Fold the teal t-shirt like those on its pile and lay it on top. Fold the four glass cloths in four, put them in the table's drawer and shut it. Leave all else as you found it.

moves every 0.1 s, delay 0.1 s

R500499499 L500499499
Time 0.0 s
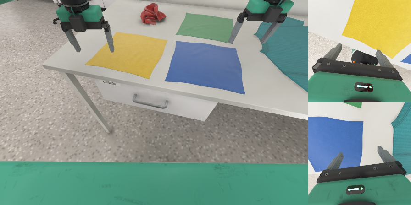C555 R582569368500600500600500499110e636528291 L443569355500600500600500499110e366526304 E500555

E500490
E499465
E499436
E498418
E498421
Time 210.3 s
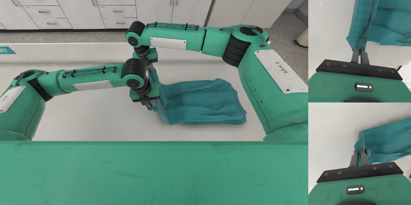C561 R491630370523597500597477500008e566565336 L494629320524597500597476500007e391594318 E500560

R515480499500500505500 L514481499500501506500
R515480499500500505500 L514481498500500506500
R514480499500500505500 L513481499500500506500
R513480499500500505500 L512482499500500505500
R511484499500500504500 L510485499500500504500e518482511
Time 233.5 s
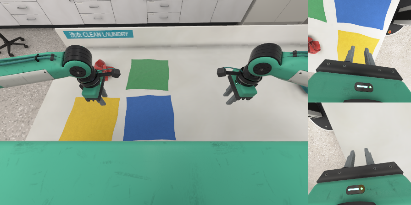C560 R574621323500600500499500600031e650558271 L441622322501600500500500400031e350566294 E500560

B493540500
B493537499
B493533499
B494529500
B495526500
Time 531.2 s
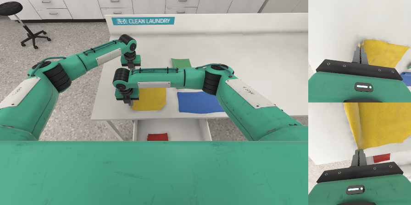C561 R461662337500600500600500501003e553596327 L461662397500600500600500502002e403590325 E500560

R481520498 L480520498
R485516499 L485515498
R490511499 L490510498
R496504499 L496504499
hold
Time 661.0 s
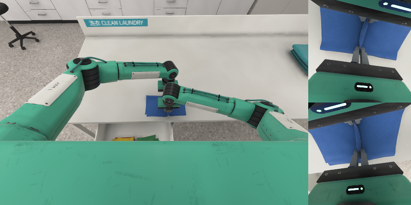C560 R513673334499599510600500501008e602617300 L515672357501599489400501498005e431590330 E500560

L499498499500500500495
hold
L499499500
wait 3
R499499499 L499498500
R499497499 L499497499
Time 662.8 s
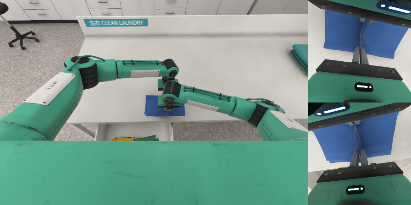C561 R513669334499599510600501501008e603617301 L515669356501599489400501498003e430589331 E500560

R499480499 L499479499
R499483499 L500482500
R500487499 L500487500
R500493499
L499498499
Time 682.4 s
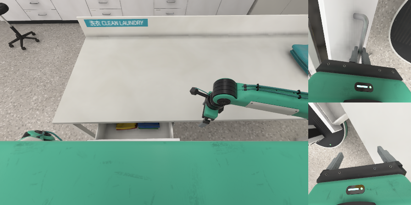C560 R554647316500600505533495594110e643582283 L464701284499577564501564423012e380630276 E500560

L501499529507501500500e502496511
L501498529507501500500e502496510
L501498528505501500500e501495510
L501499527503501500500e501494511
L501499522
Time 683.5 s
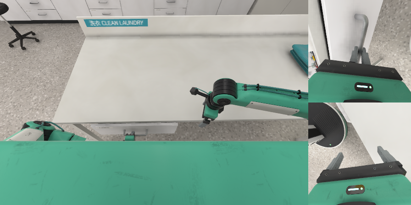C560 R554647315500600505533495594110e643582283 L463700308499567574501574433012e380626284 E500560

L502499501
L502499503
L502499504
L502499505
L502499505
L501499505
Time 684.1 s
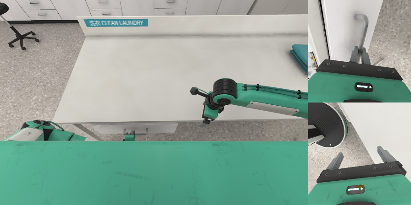C560 R554647315500600505533495594110e643582283 L463700310499567574501574433012e380626284 E500560

L501499504
L501498504
L501498505
L501498505501500500500
L501498505
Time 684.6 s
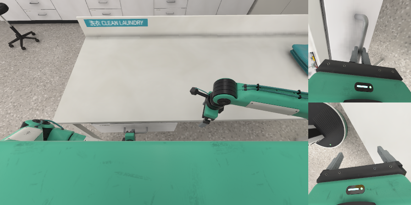C560 R554647315500600505533495594110e643582283 L463700312499567574501574433012e380625285 E500560

L501498505
L501498505
L501498505
L501498505
L501498505
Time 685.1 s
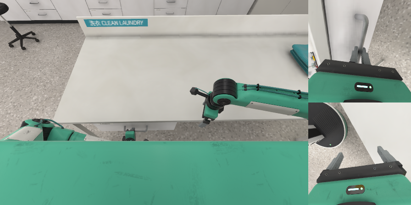C560 R554647315500600505533495594110e643582283 L463700314499567574501574433012e380625285 E500560

L501498504
L501498503
L501498503e501497505
L501498505
L500499500500500500500
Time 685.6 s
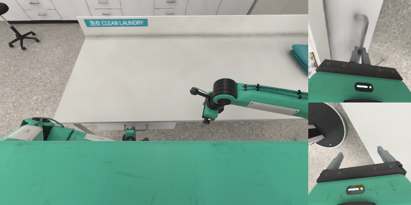C560 R554647315500600505533495594110e643582283 L463700316499567574501574433012e380624287 E500560

hold
hold
L501499500501501500500
hold
hold
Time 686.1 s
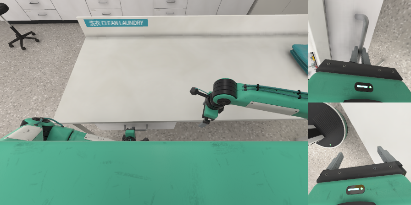C560 R554647315500600505533495594110e643582283 L463700316499567574502574433012e380624287 E500560

L501498500501501500514
hold
hold
hold
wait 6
L499495493
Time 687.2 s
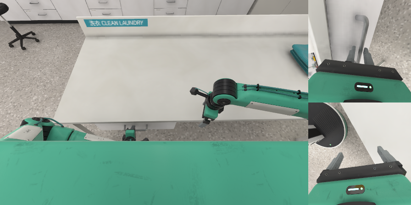C560 R554647315500600505533495594110e642582283 L463700316500566575501575434026e380624286 E500560

L499490487499499500503
L499485481
L498481478499499500512
L496480476496499500500
L495480475493500500512
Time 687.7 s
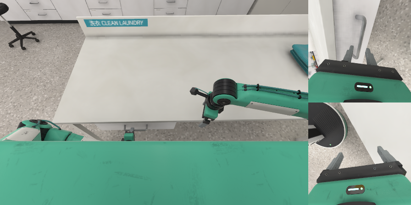C560 R554647315500600505533495594110e642582283 L463695309499567574501574433039e378624284 E500560

L493479476492500500500
L491479478492500500514e488490499
L490480481491500500500
L488480484490500500518
L485480486489500500500
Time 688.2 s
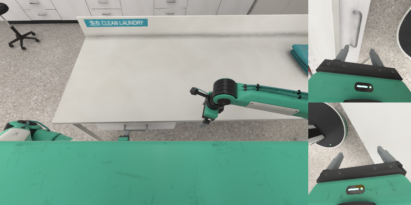C560 R554647315500600505533495594110e642582283 L459682296499578562502562422067e371619282 E500560

L482480487488500500517
L479480489488500500500
L477481491488500500507
L480486493490499500500
L486490496494499500500
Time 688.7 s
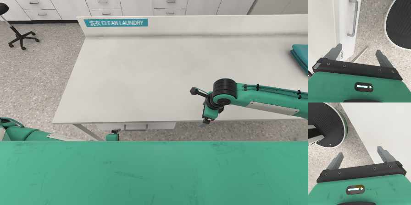C560 R554647315500600505533495594110e643582283 L448672289499590543501543410110e358606279 E500560

L493494498497500500500
L498498499
hold
hold
E498500
E482493
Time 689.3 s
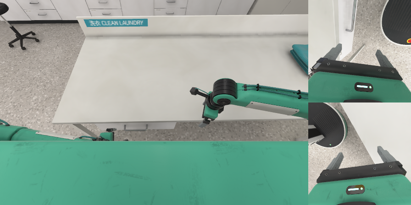C560 R554647315500600505533495594110e643582283 L445669289499593537502537407110e354602277 E500560

E452480
E419465
E395455
E385451
E394455
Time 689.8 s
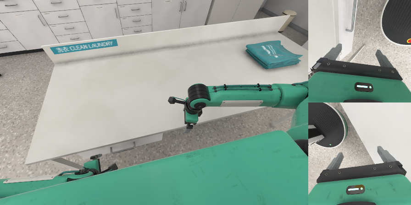C553 R528649327498600505504495600110e622585321 L431671270488593536528537412110e348604234 E483553

E420466
hold
hold
hold
hold
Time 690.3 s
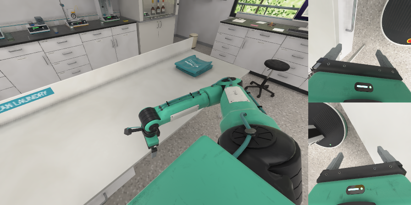C544 R489652330496600504465495594110e578588361 L421674240476593528560537430110e358607174 E460543

hold
hold
hold
hold
hold
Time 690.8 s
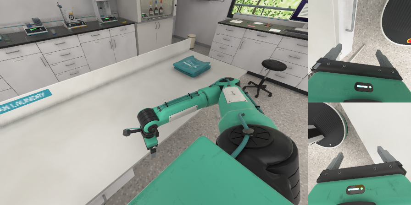C543 R488652330496600504465495593110e577588362 L421675239475593528561537430110e359607173 E460543

hold
hold
hold
hold
hold
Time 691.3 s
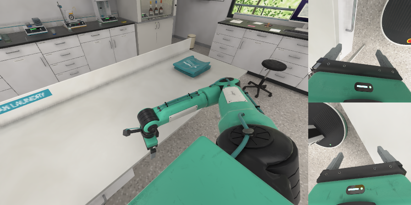C543 R488652330496600504465495593110e577588362 L421675239475593528561537430110e359607173 E460543

done
